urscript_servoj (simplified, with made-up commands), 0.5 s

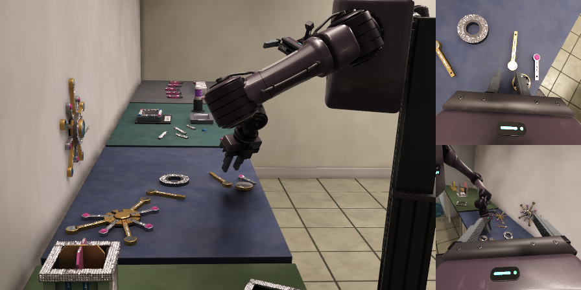R joints 79 128 -96 122 -2 72 -131, 330 -346 398, 40 91 -7, 85 -35 39, 110. L joints 60 32 -92 114 -48 -45 -74, 403 -33 78, 38 -34 -86, -67 -74 0, 30. Torso joints 805. Base. Camera 36 1344 539, 28 -92 -27, -96 -29 3
right: servoj([1.3720, 2.2400, -1.6670, 2.1231, -0.0404, 1.2640, -2.2895])
right: rq_move(0)
left: servoj([1.0455, 0.5552, -1.6115, 1.9821, -0.8429, -0.7909, -1.2908])
left: rq_move(185)
set_torso([0.805])
set_base([0.000, 0.000, 0.0000])

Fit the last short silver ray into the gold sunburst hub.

right: servoj([1.3714, 2.2414, -1.6648, 2.1288, -0.0411, 1.2593, -2.2890])
left: servoj([0.9682, 0.2542, -1.6718, 1.8137, -0.8207, -0.9663, -1.1816])
set_base([0.000, 0.000, 0.0001])
